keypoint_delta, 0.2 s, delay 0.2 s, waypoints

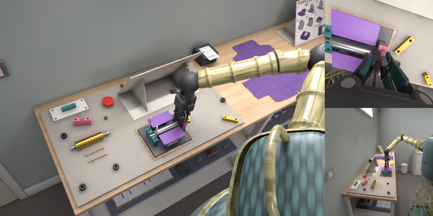R 182 978 740, 0 100 -1, 86 1 52, 20. Base. Camera 1097, 8 78 62, 100 -10 0

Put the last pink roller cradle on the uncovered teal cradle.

R500500500490499494510499506 B500500500
